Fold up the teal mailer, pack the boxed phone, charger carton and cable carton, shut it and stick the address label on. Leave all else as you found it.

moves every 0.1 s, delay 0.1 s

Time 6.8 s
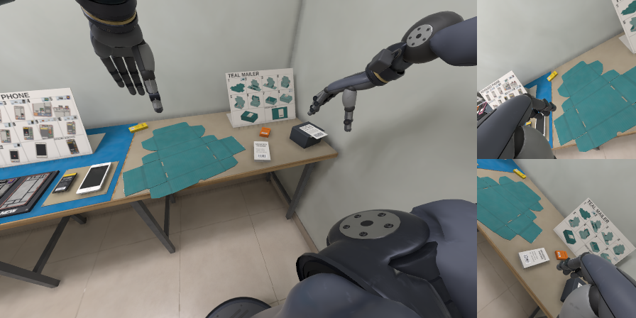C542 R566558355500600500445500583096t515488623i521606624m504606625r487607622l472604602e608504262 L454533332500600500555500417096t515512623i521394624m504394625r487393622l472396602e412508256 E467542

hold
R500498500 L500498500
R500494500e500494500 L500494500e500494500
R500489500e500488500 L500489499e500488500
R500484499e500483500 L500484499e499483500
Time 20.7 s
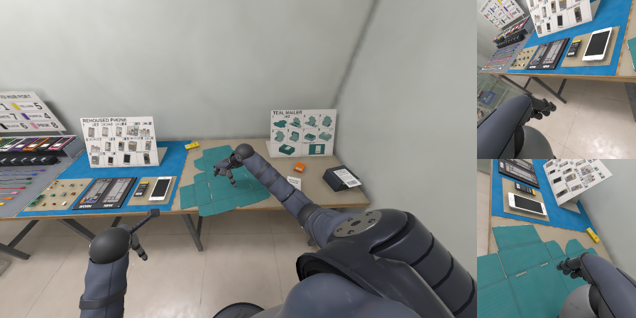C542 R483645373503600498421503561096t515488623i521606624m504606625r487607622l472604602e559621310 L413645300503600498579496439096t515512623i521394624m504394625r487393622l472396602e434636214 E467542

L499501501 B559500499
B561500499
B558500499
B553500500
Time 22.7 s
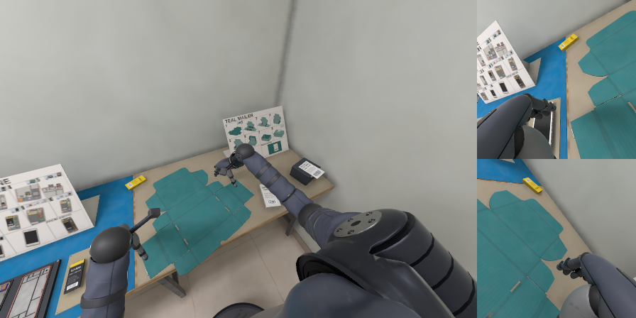C542 R484645372503600497421504561096t515488623i521606624m504606625r487607622l472604602e559621310 L413645300503600497579496439096t515512623i521394624m504394625r487393622l472396602e434636215 E467542

B500500441
L499500499 B500500450
B500500461
R498500499 B500500474
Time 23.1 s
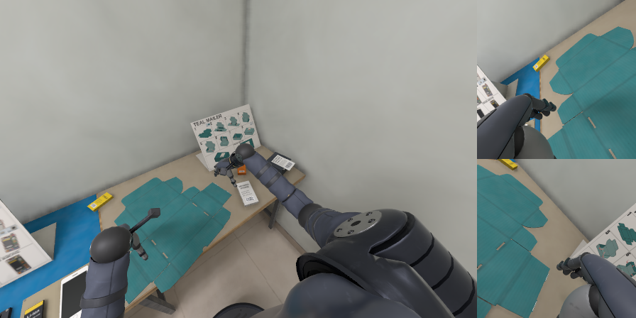C542 R484645373503600497421504561096t515488623i521606624m504606625r487607622l472604602e559621311 L413645300503600497579496439096t515512623i521394624m504394625r487393622l472396602e434636216 E467542

L499500499 B500500486
R497499499 L498500498
R498499500
hold
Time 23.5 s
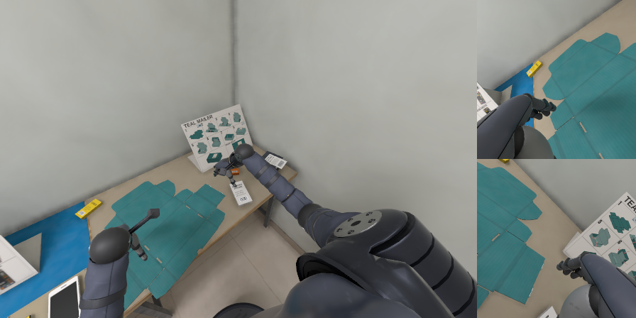C542 R483645372503600497421504561096t515488623i521606624m504606625r487607622l472604602e558621311 L413645300503600497579496439096t515512623i521394624m504394625r487393622l472396602e434636215 E467542

hold
hold
E502501
E519508
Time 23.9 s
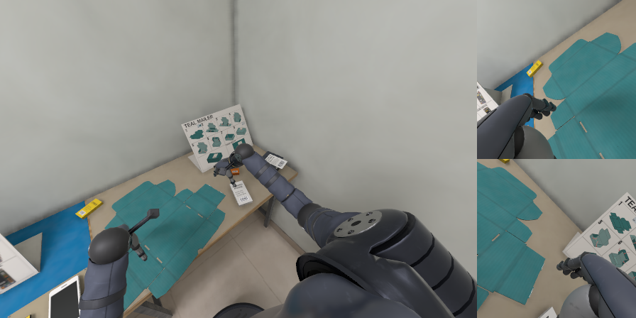C542 R483645372503600497421504561096t515488623i521606624m504606625r487607622l472604602e558621311 L413645299503600497579496439096t515512623i521394624m504394625r487393622l472396602e434636215 E467542

E548521
E581536
E602546
E606547
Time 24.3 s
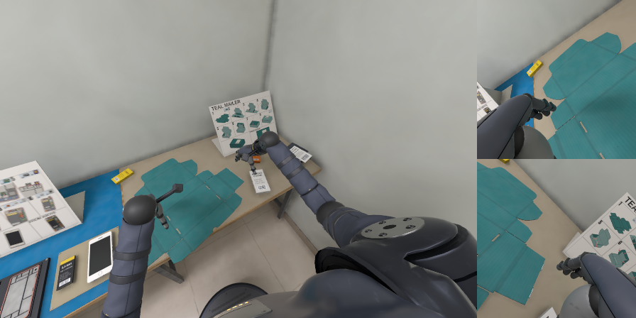C548 R516643373502600497437504577096t515488623i521606624m504606625r487607622l472604602e576619297 L431643318503600497563496423096t515512623i521394624m504394625r487393622l472396602e433633231 E480548

E588539
E556525
hold
hold
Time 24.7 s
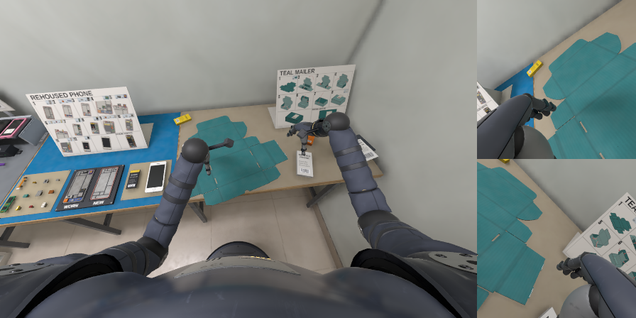C556 R564640362501600496466504594096t515488623i521606624m504606625r487607622l472604602e594616269 L465640338501600496534496406096t515512623i521394624m504394625r487393622l472396602e438630255 E499556

hold
hold
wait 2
R483512507500498500500 L484513493500498500500e473499492
R467525514499497500500 L468525485500497500500e454499480
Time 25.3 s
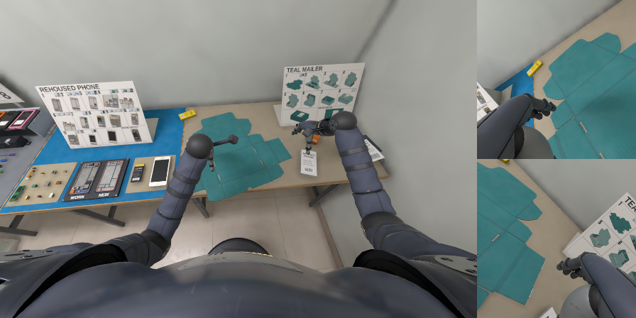C557 R568640359501600496470504595096t515488623i521606624m504606625r487607622l472604602e595615266 L469640339501600496530496405096t515512623i521394624m504394625r487393622l472396602e439630258 E501557

R459530517499497499500 L461530482499497499500e460499470
R460528517500497499500 L462530484499496499500e472499467
R469527518500497500500 L471528492
R479527518 L480526501500498500500
